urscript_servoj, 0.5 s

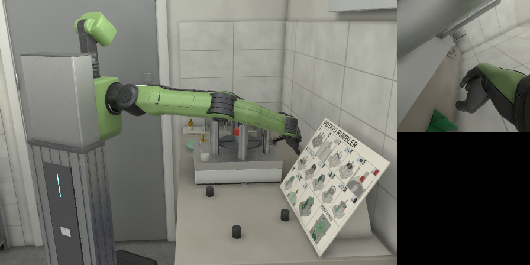R joints -30 93 56 34 61, 467 -697 837, 43 -32 -84, 86 42 28, 36, tips 15 22 124, 24 72 125, 6 73 125, -10 40 66. Torso joints 540. Base. Camera -993 -962 1360, 86 42 -30, 44 -90 -2
servoj([-0.5264, 1.6161, 0.9770, 0.5932, 1.0594])
rq_move(160)
set_thumb([0.015, 0.022, 0.124])
set_index([0.024, 0.072, 0.125])
set_middle([0.006, 0.073, 0.125])
set_ring([-0.010, 0.040, 0.066])
set_torso([0.540])
set_base([0.000, 0.000, 0.0000])

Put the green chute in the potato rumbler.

servoj([-0.6880, 1.7135, 0.8431, 0.6705, 1.2847])
set_thumb([0.015, 0.021, 0.124])
set_base([0.000, 0.000, -0.0003])
